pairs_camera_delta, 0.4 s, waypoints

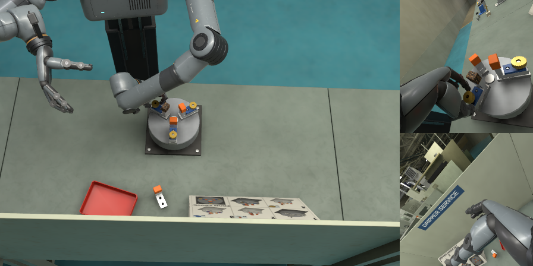R -314 -117 1138, 90 42 11, -41 91 -11, 96, tips 17 -13 122, 29 106 123, 6 107 125, -18 107 121. L -169 -114 1665, -5 40 92, -87 43 -23, 18, tips 16 -22 123, 26 -70 125, 6 -44 70, -13 -40 62. Camera 1641, 5 -39 -92

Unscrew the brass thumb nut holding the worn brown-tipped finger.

R: position x=+0 y=+0 z=+0 rotation rx=+0.0 ry=+0.1 rz=+0.2 | L: position x=+0 y=+0 z=+0 rotation rx=-0.3 ry=+4.5 rz=+9.2 grip=+1 thumb thumb_x=+0 thumb_y=+0 thumb_z=+0 index index_x=+0 index_y=+0 index_z=+0 middle middle_x=+0 middle_y=+0 middle_z=+4 ring ring_x=+0 ring_y=+0 ring_z=+3
